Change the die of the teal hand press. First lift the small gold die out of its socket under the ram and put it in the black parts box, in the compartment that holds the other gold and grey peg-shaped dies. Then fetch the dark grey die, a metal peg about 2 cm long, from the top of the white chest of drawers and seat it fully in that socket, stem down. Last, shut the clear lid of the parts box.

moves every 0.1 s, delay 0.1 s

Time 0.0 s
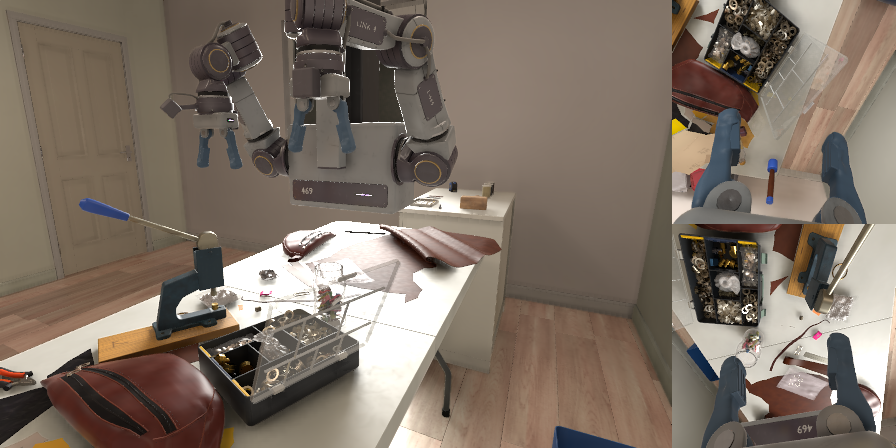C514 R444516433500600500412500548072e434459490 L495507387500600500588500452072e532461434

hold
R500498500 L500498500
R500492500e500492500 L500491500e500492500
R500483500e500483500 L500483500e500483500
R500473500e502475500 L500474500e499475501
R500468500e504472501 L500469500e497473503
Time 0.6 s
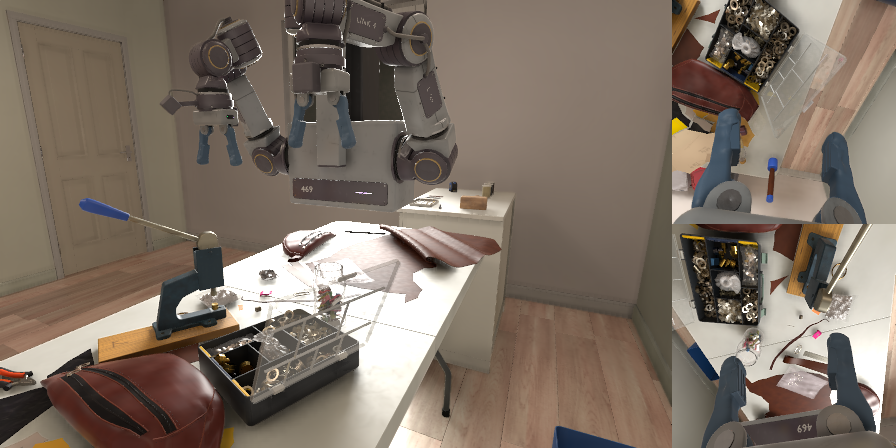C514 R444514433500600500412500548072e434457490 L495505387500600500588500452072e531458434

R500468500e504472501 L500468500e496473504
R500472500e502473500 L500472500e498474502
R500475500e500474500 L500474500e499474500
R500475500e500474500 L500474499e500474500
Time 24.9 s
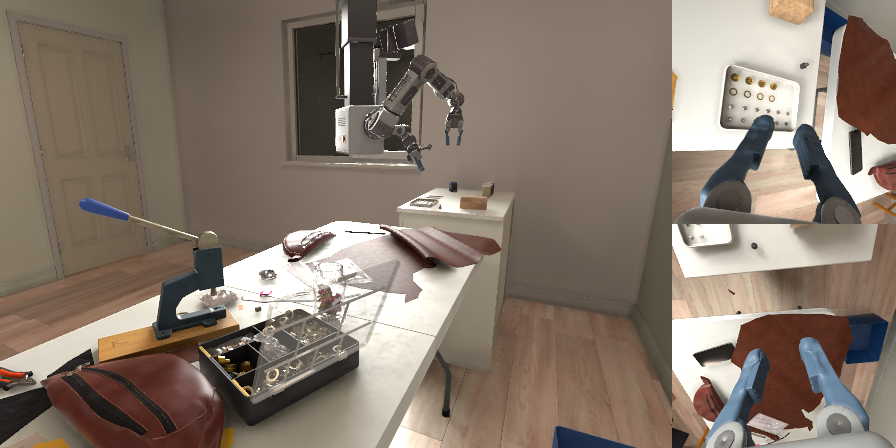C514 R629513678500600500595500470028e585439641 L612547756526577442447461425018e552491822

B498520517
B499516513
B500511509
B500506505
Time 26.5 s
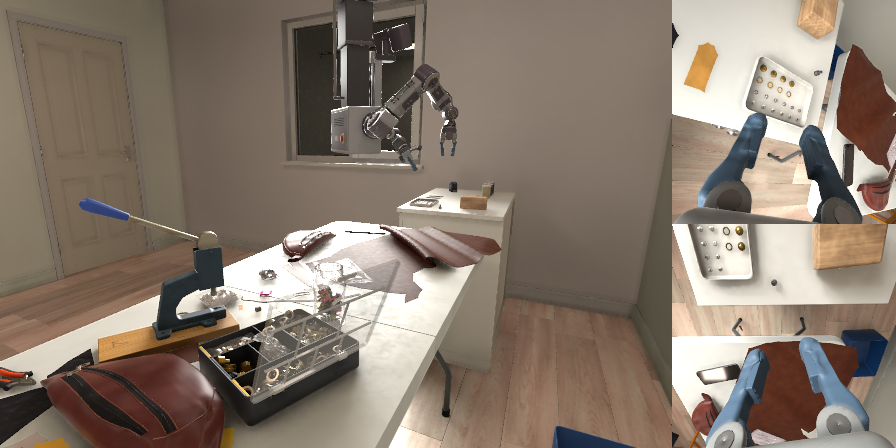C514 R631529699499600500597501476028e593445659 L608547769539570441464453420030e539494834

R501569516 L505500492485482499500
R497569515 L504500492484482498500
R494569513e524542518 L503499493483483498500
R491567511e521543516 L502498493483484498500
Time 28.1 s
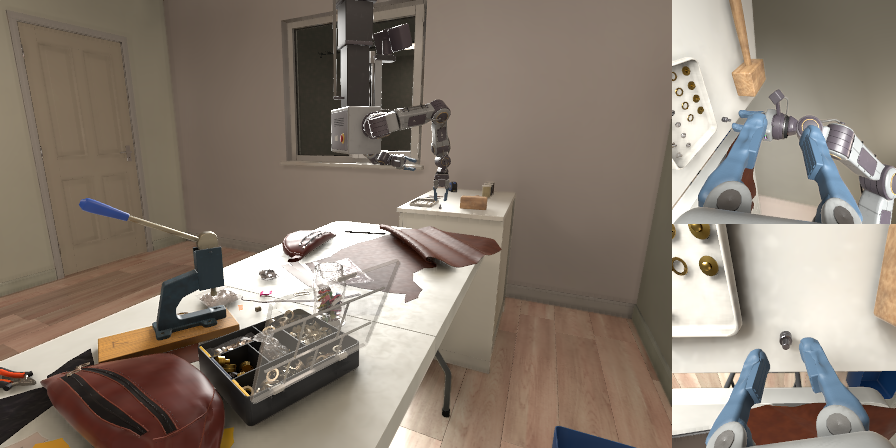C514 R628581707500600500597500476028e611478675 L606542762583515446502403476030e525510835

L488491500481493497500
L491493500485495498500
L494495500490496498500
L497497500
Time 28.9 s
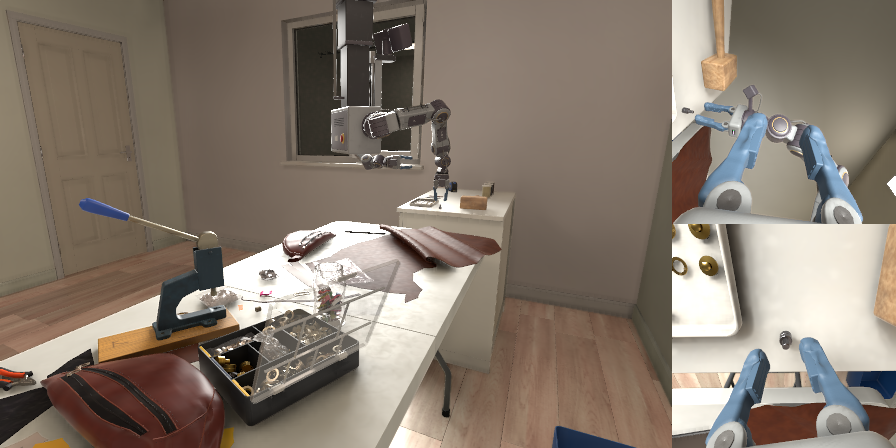C514 R628581707500600500597500476028e611478675 L602538762588500452500400500030e522515833

L500500500
R499501500
R499503499
R499508498
R499512496
R499515497
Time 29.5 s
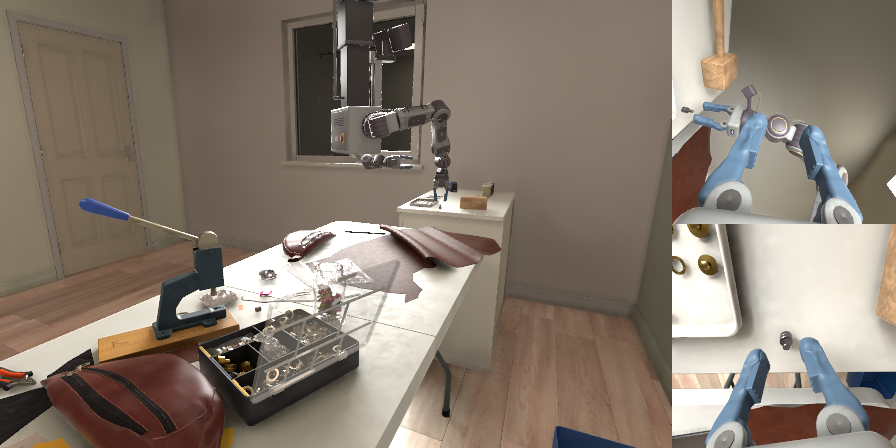C514 R628582707500600500597500476028e611479675 L602538762588500452500400500030e522515833

R500516498
R500514499
R500510499
R500506499
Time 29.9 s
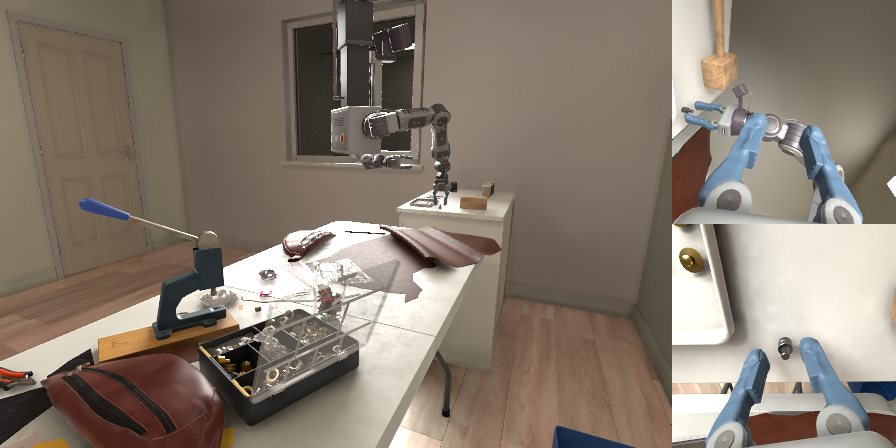C514 R627587706500600500597500476028e612483676 L602538762588500452500400500030e522515833

hold
R500501500
hold
R500500500500500500472
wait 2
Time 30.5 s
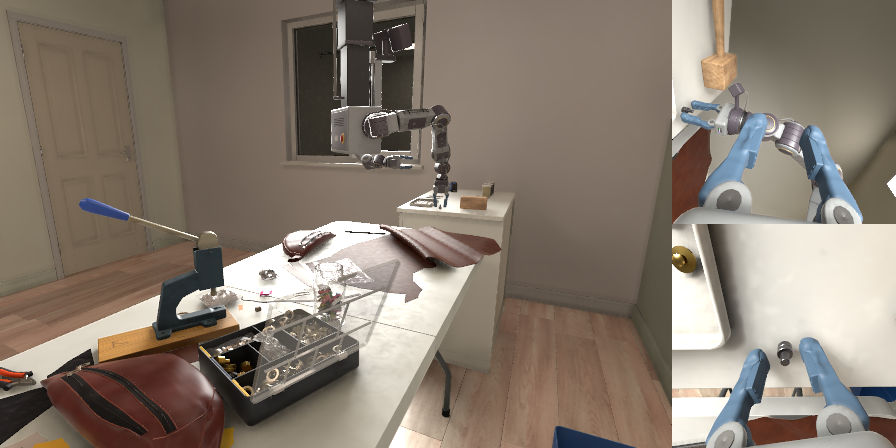C514 R627588706500600500597500476028e612484676 L602538762588500452500400500030e522515833

hold
hold
hold
hold
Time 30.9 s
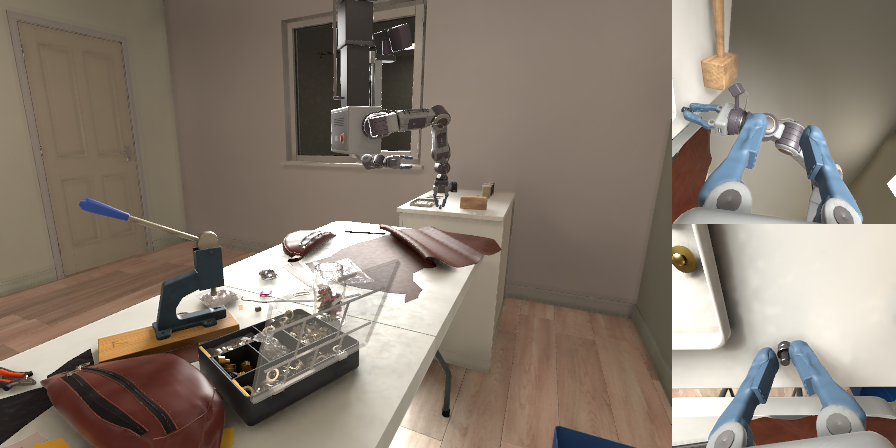C514 R627588706500600500597500476007e612484676 L602538762588500452500400500030e522515833

hold
hold
hold
hold
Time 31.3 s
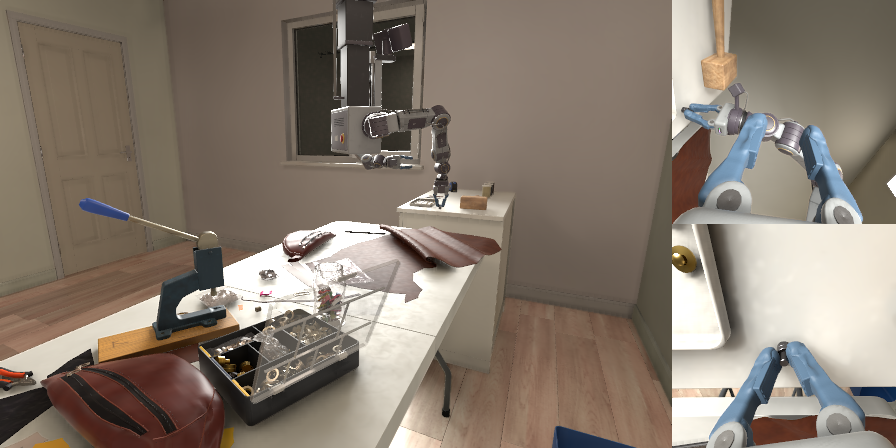C514 R627588706500600500597500476006e612484676 L602538762588500452500400500030e522515833

hold
R500496500
R500492501
R500486502501500500500
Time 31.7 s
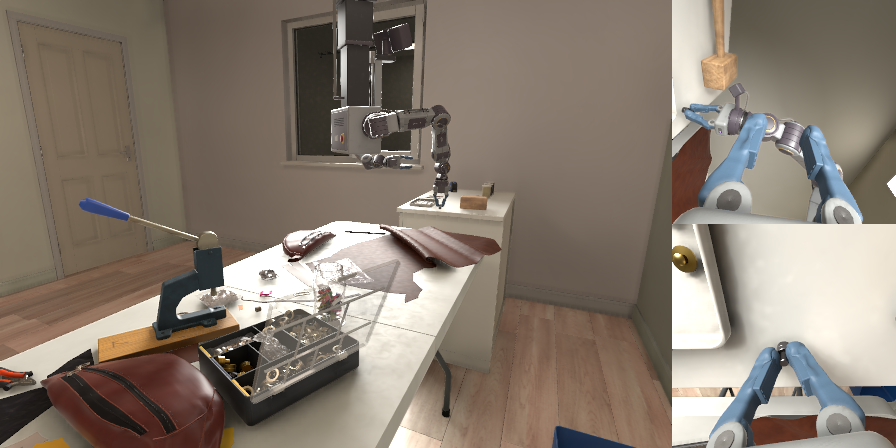C514 R627588706500600500597500476005e612484676 L602538762588500452500400500030e522515833

R500482505503500499500
R500482511508500498500
R500485518513500497500
R500490525518500496500
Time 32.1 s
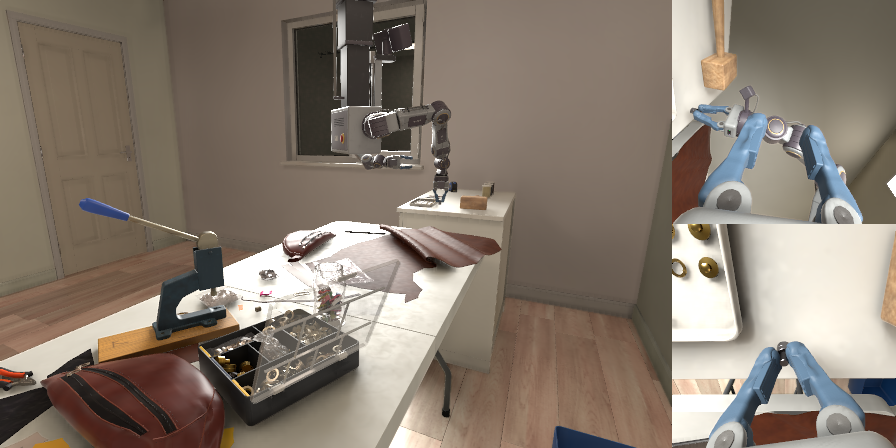C514 R627582708501600505597500476005e611479674 L602538762588500452500400500030e522515833

R499492530521500495500
R499492532523500494500
R499491532524500494500
R499489531524500494500
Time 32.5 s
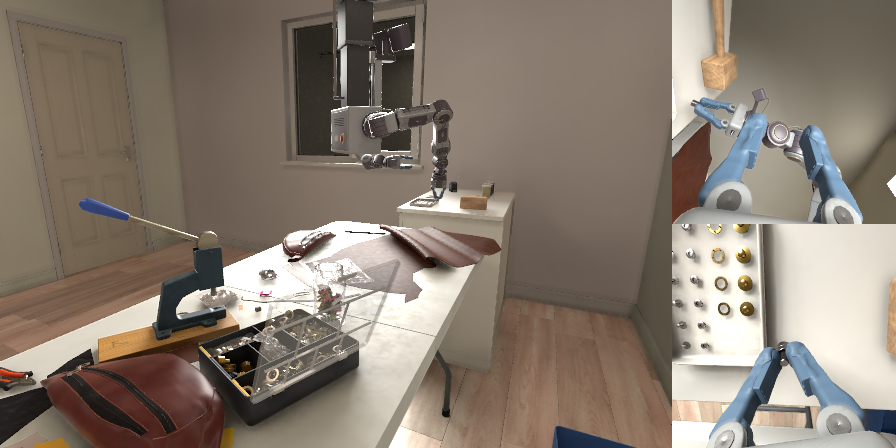C514 R627579718507596528597500476005e612479667 L602538762588500452500400500030e522515833

R498486530524500494500
R498483529524500493500e500514475
R497481528524500493500
R498479526524500493500
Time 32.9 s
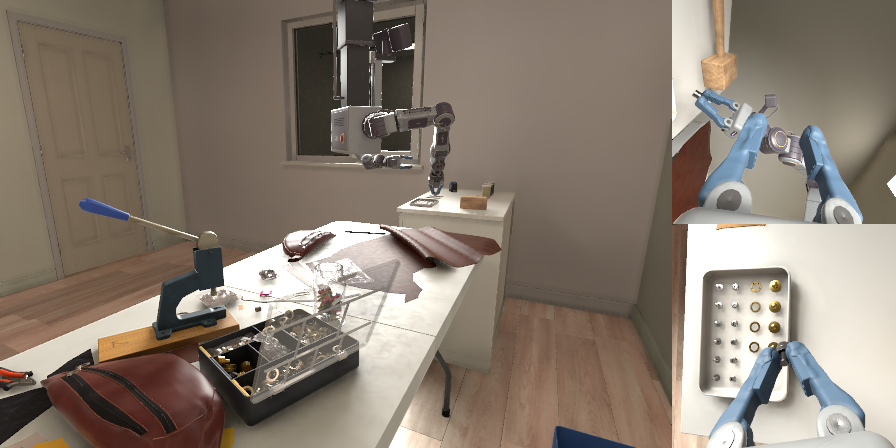C514 R626575728513584553597500476005e612482660 L602538762588500452500400500030e522515833

R497476524525500494500
R496474522525500494500 L501500498
R495472520525500494500 L503500496e501505498
R495470518524500494500 L506500491
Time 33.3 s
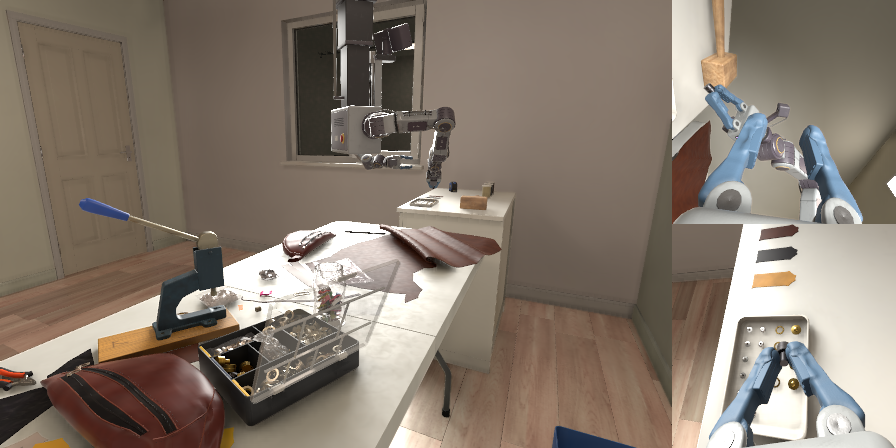C514 R625567737518565574597500476005e612487653 L602538761588500452500400500030e523515833

R495469516524500493500 L509500488
R494468513524500493500 L512500484
R493466511525500493500 L514500482
R492465508525500494500 L515500481
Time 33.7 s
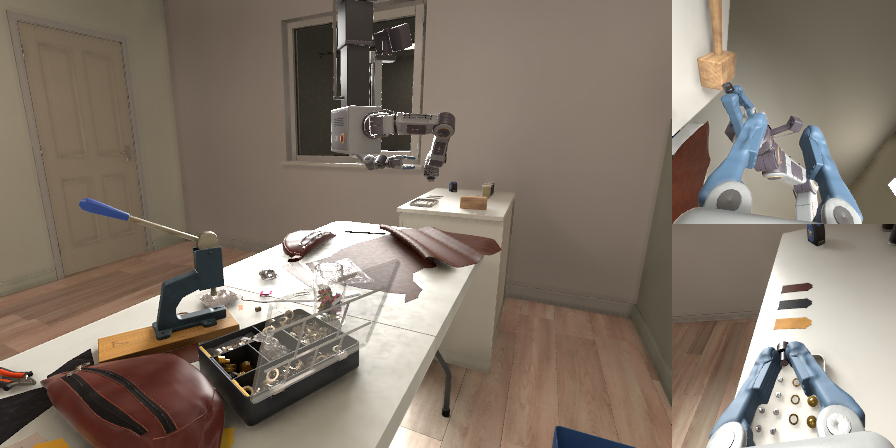C514 R623556742522541588597500476005e611493648 L605538757588500452500400500030e526519831

R491464505525500494500 L515500481
R491465503523500494500 L514500482
R492468501521500494500 L512500483
R494475500517500495500 L509500487
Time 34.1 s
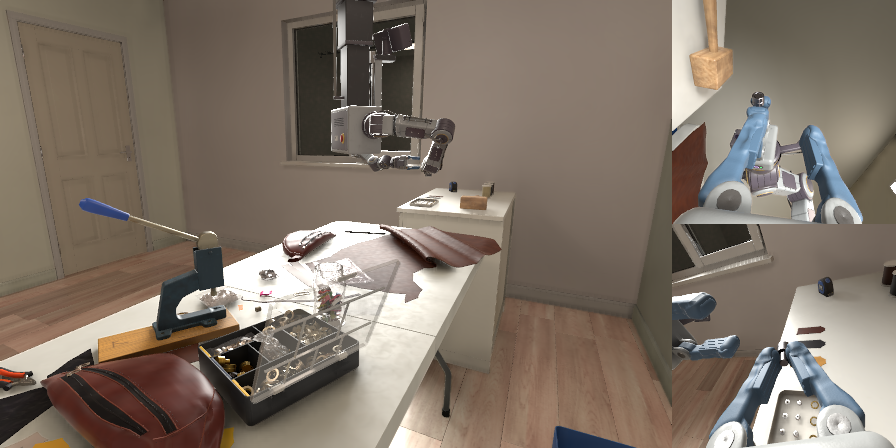C514 R620544744524514596597500476005e609499645 L610539751588500452500400500030e533523828

R495483499512500497500e496514496 L506499491
R497491500507500498500
R498496500 L501500498
hold
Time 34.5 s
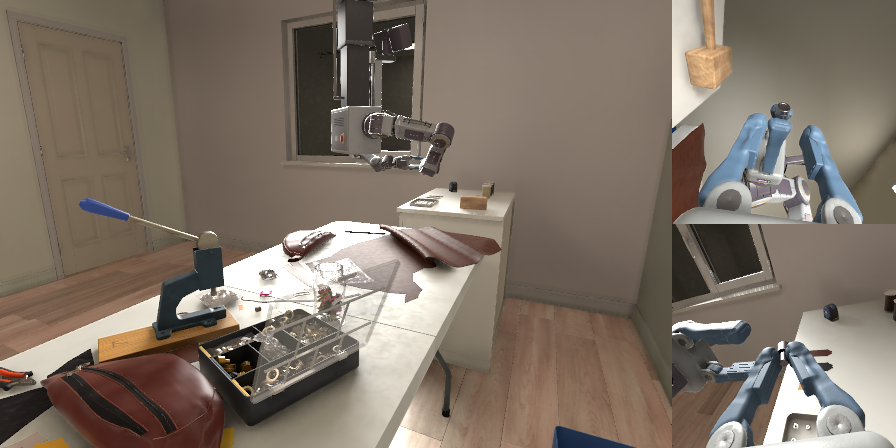C514 R619539744524500597597500476005e608503643 L612538748588500452500400500030e536525825

hold
L503500499
R500500500 L506500499
L511500497500501500500
L514501496
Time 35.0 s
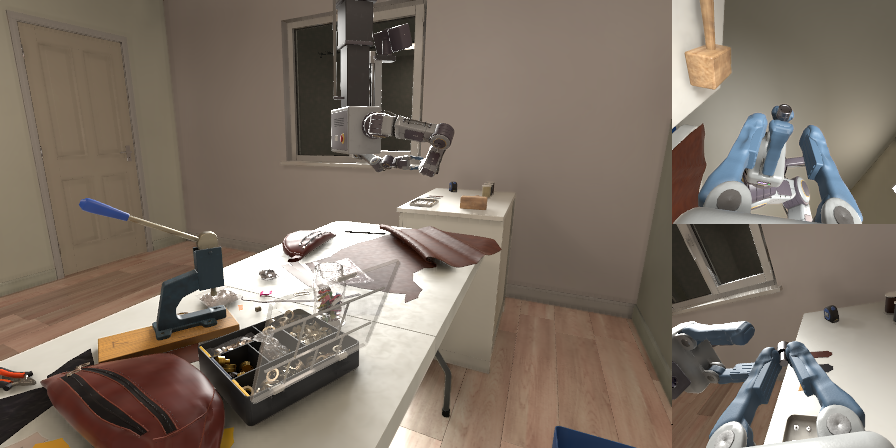C514 R619538743524500597597500476005e608504643 L613538748588500452500400500030e537525825

L516501496
L515500496
L512500497
L508500498
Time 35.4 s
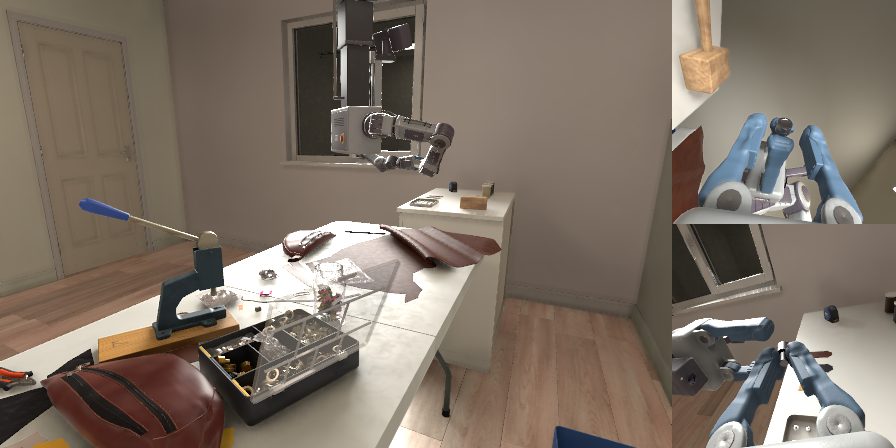C514 R619538743524500597597500476005e608504643 L618539746587500451500400500030e541525823

hold
L502500500
L501500500
L501500500500500500470
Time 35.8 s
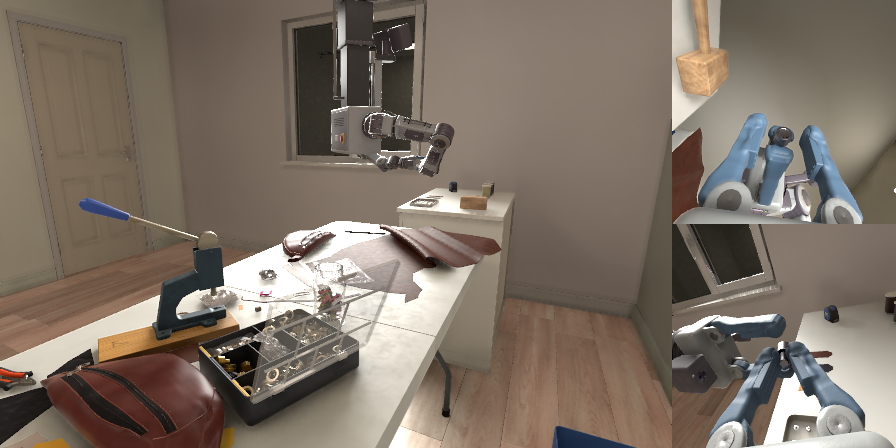C514 R619538743524500597597500476005e608504643 L620539746587500451500400500030e542525823

hold
L500500500
hold
hold
hold
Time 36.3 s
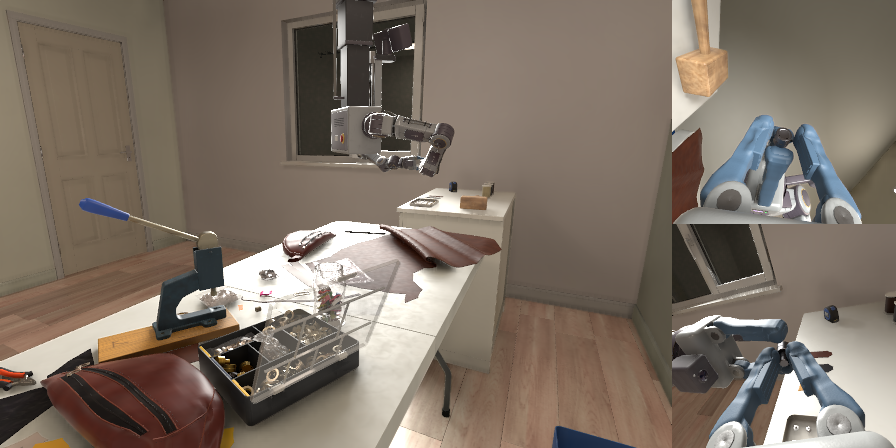C514 R619538743524500597597500476005e608504643 L620539746587500451500400500015e542525823

hold
hold
hold
hold
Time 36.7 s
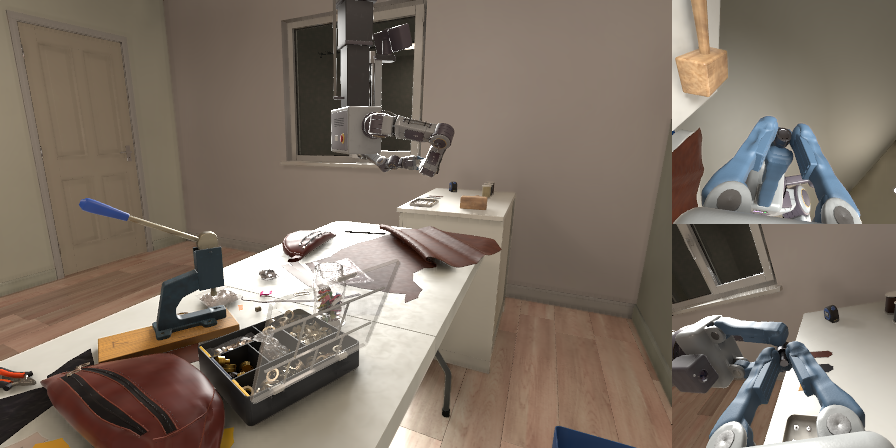C514 R619538744524500597597500476005e608504643 L620539746587500451500400500012e542525823

R500500500500500500522
hold
hold
hold
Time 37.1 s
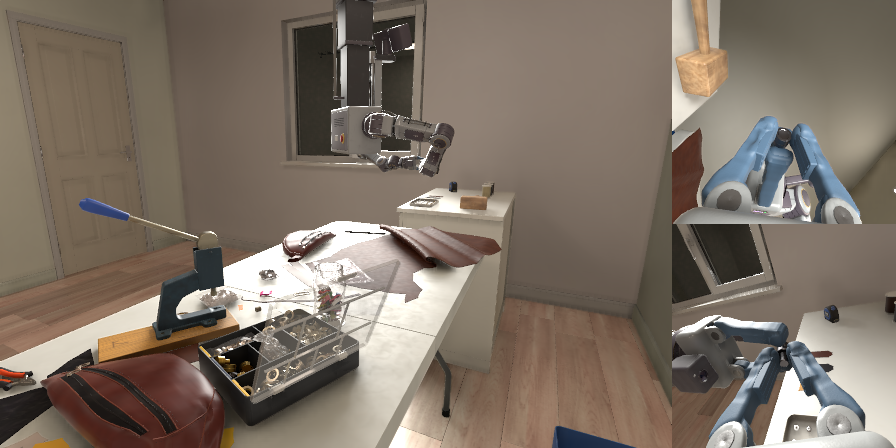C514 R619538744524500597597500476009e608504643 L620539746587500451500400500012e542525823

hold
hold
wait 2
R500500498
R499500494
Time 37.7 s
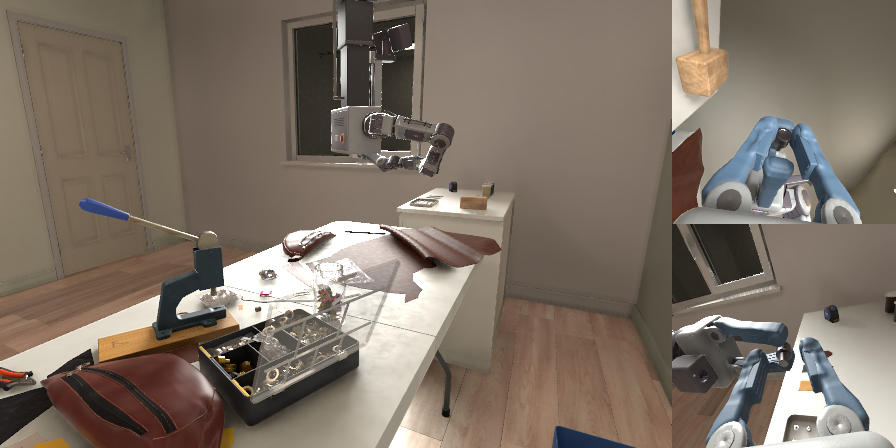C514 R619538744524500597597500476028e608504643 L620539746587500451500400500012e542525823

R498500488499500500540 L499501500501500499500
R497500481498500501540 L497502500503501498500
R501502479494500502540 L494504499507501497500
R508505481490500503540 L489506499512502495500
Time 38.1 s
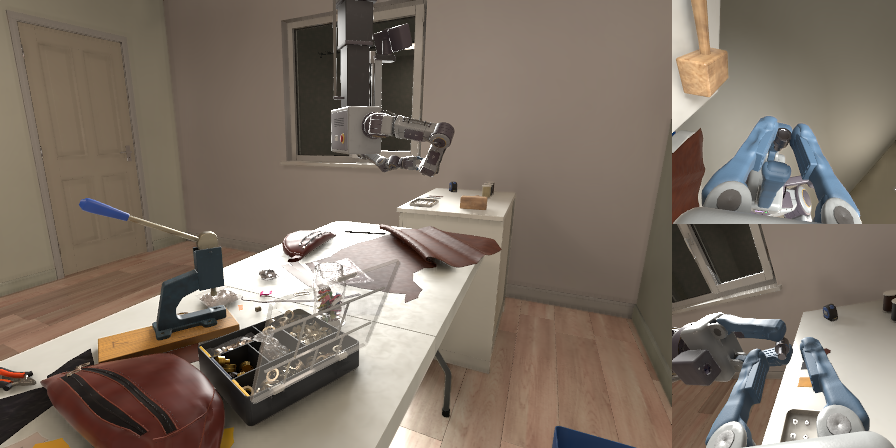C514 R618538740524501597597500476032e607503640 L620539746587500451499400499012e542525823

R515505486485500504500 L485509499517503493500
R521506490481500505500 L483510500520504492500
R523504491478500506500 L481511500521505491500
R524503489476500506500 L481511500522505491500e488497507
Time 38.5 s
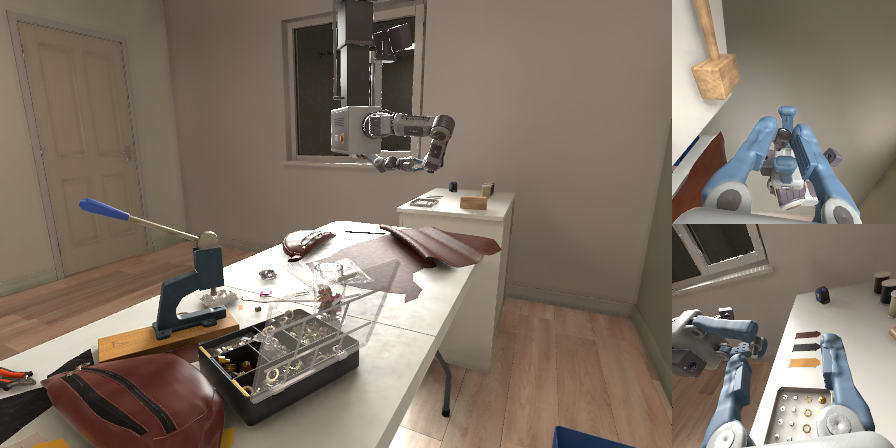C514 R622540735524516596597500476066e606494635 L616542746586503448492402482012e540524824

R522499486476500506500 L479512500522505490500
R520497483476500506500 L479512500522506490500
R518494480476500506500 L478512500522506490500
R516492477476500506500 L478511500521506490500
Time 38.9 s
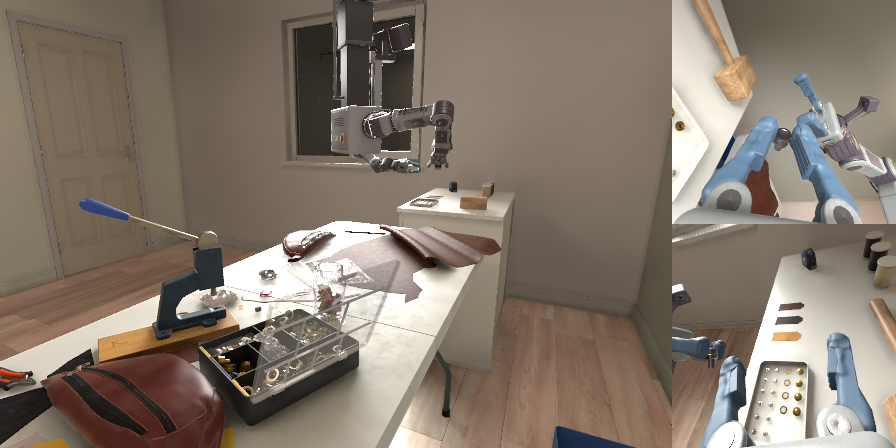C514 R629540731521543588597500476072e605481635 L609545746583507445480411458012e536523826

R514489475476500506500 L478510500521506489500
R511487472476500506500e488464506 L478511500521507489500
R508484469476501506500e487465507 L477510500521507489500
R505482467475500506500e486466508 L477510501521508489500
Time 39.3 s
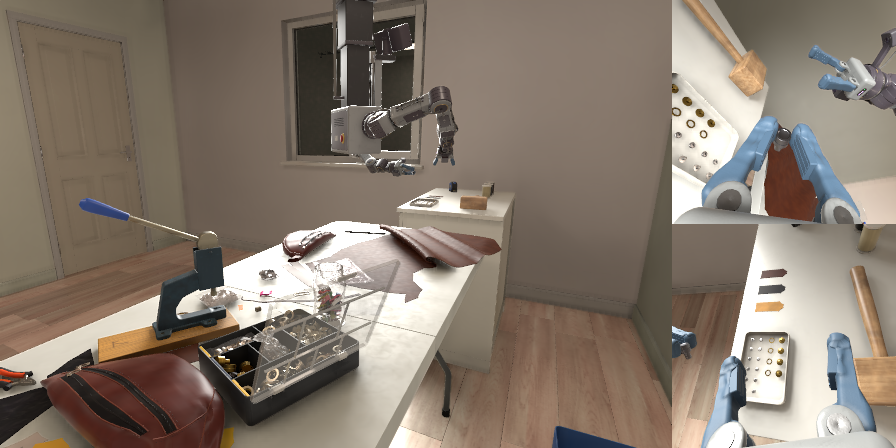C514 R635537722518566573597500476072e601468636 L601549746580512441467428439012e533522828

R502481465475500507500 L476510501521508489500
R500479464476500507500 L476510501520508489500
R498477462476500507500 L476509500520508488500
R496476460476500506500 L475508500520508488500
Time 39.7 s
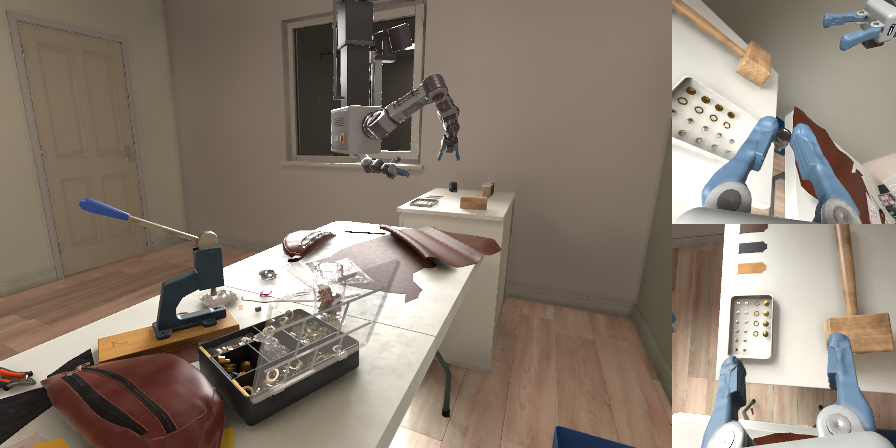C514 R636531710513585551597500476072e596456638 L593552746577517438453450428012e529520830

R493474459476499506500 L475508500520509488500
R492473458476499507500 L475508501519509488500
R491472458476499507500 L475508501519509488500
R490473460477499507500 L476506501517509488500
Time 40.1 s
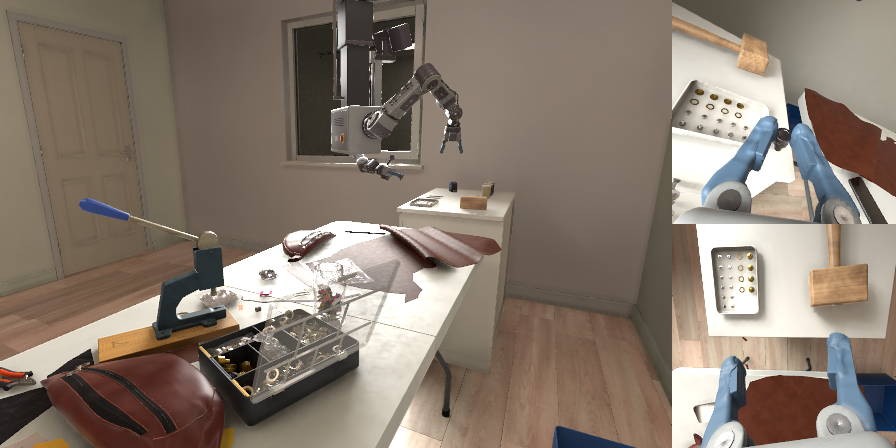C514 R635522696507596527597500475072e589446643 L585555746573522435440475424012e525518832

R491477467481499505500 L480505501515508490500
R493483475486500504500 L485504501511506493500
R496489485491500503500 L491502500507503496500
hold
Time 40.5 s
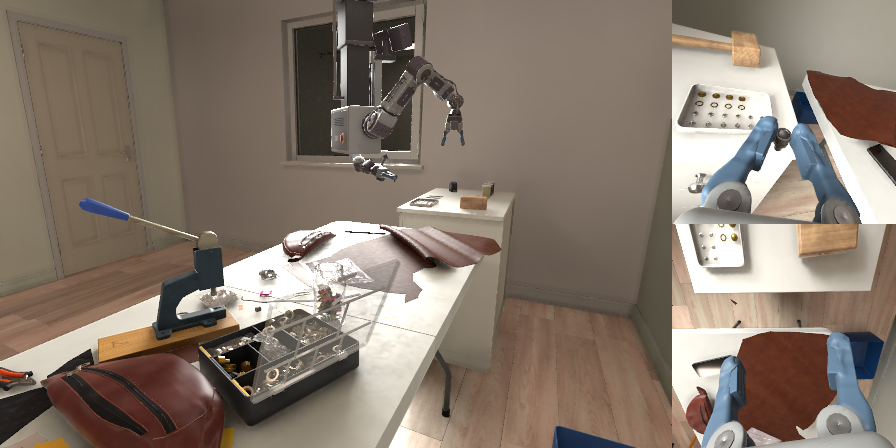C514 R632514684502600504597500475072e583439649 L577557746570525433431496427012e521516833

hold
R499500500
hold
hold
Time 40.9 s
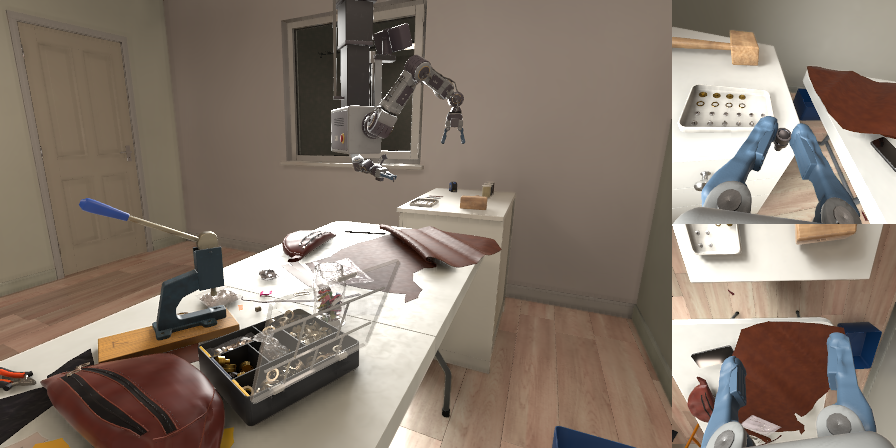C514 R631512682500600500597500475072e582438651 L576557746570526433431500428012e520516833

hold
B500497498
B500493495
B501489490
B501484486
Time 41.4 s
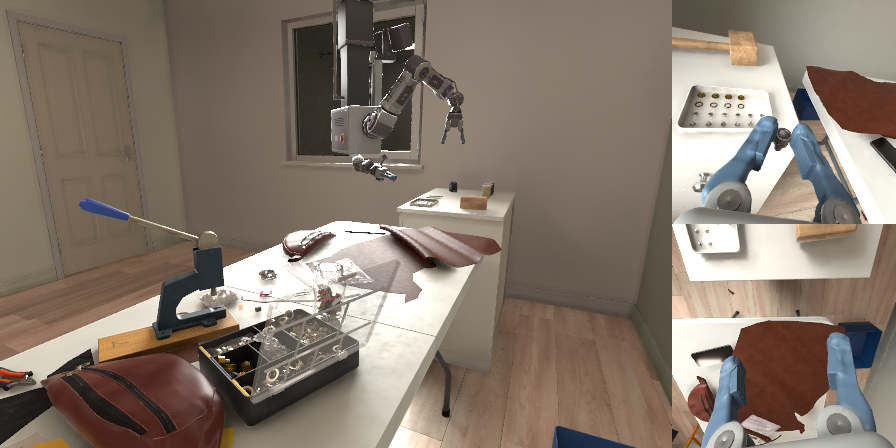C514 R631512681500600500597500475072e582438650 L577557745569526433430500428012e521516832

B501479482
B501475479
B501470475
B501466471
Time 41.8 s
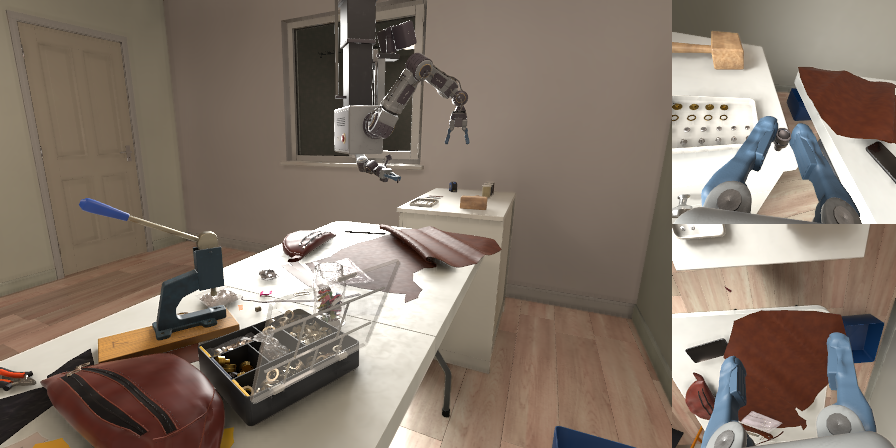C514 R632512667500600500595500470072e581438639 L581557734566526429427500432012e530516824

B501462467
B501458464
B501454461
B501450457
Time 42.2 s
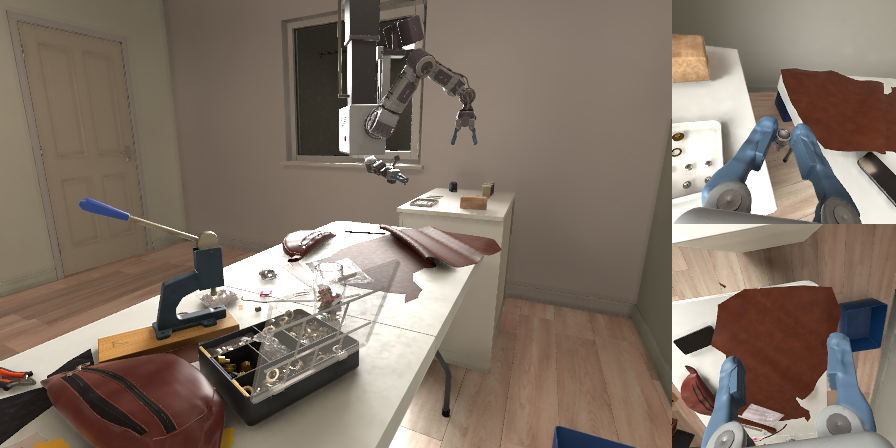C514 R632512642500600500592500461072e578438619 L587557714559526423421500439012e545516808

B501446454
B500443452
R500500499 B500440449
B500437446
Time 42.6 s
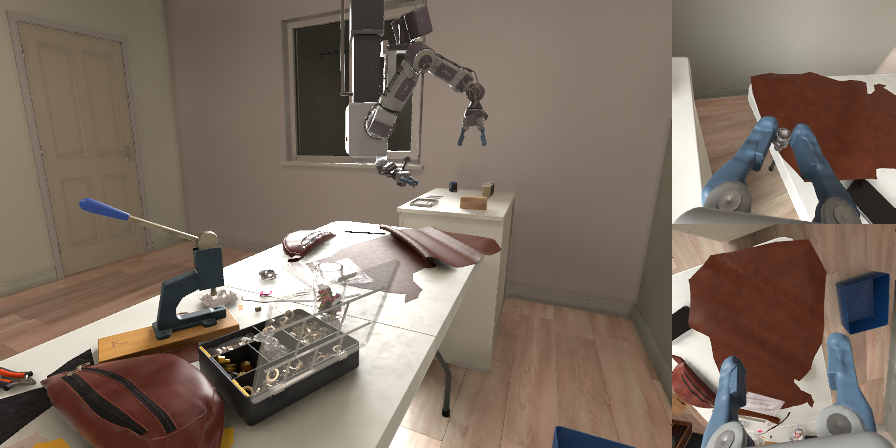C514 R627512607500600500586500449072e571438590 L592557683548526416413500450012e563516782

B501434444
B500432442
B500430440
B500428439
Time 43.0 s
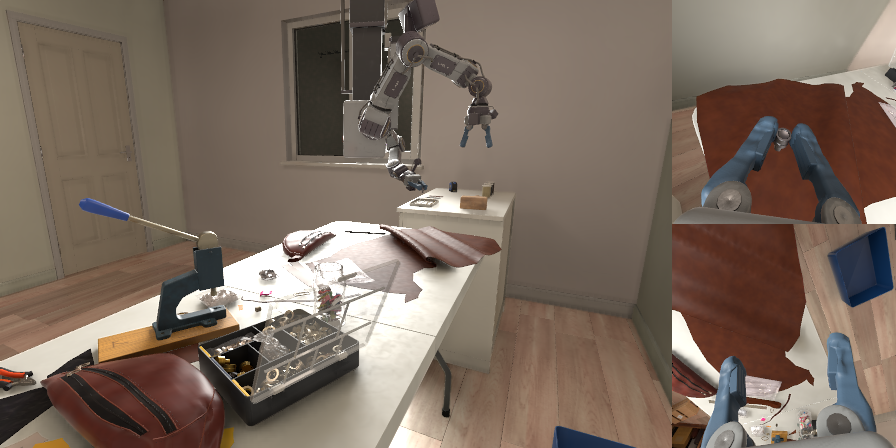C514 R615512564500600500577500436072e557438557 L593557645534526410406500465012e580516748

B500427438
B500425436
B500424435
B500423435
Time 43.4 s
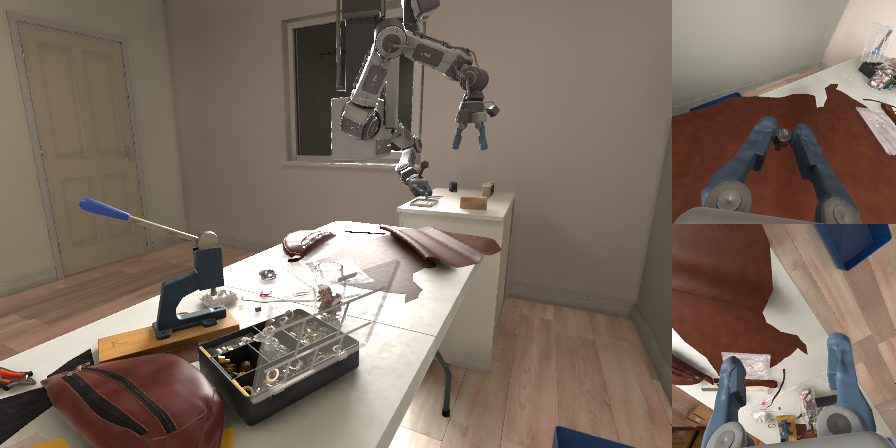C514 R592512520500600500564500423072e534438524 L586557604516526405401500483012e592516707

B499423434
B499423434
B499423434
B500424435
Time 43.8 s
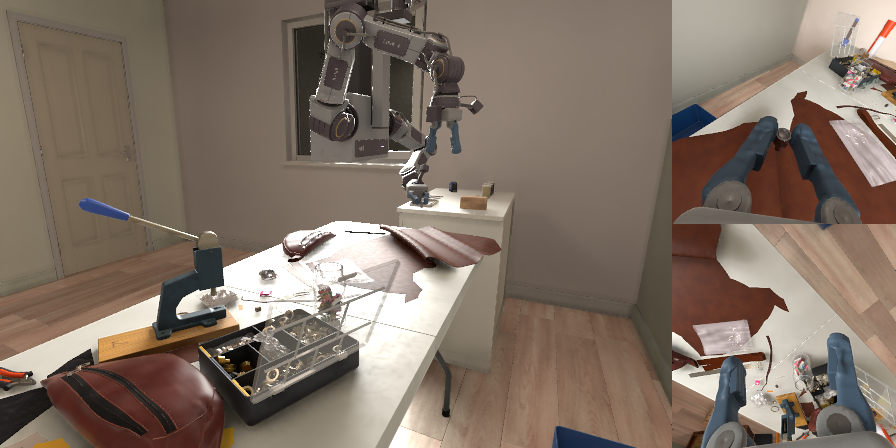C514 R561512478500600500547500412072e505438493 L571557562498526404400500502012e597516662

B500424435
B500425436
B500426437
B500428439
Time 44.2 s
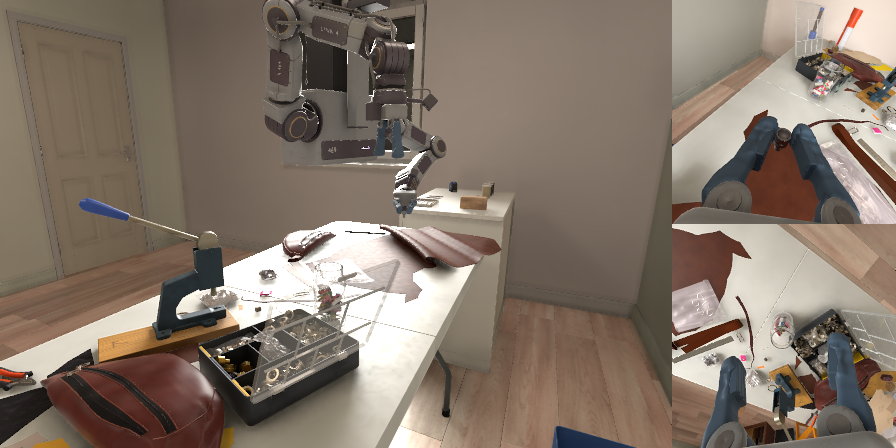C514 R522512444500600500530500404072e470438469 L548557524479526406402500521012e593516617

B500430441
B500432442
B500435444
B500437446
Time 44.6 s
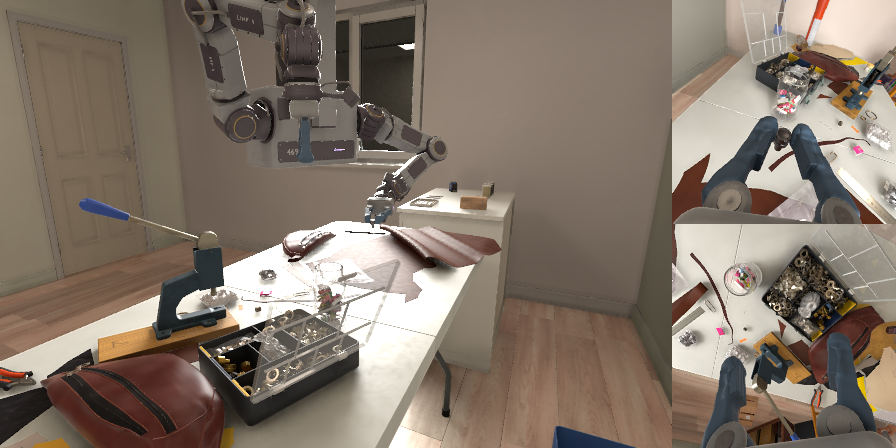C514 R481512419500600500512500401072e434438454 L521557493463526411408500538012e581516577

B501440449
B501443451
B501447454
B501450457
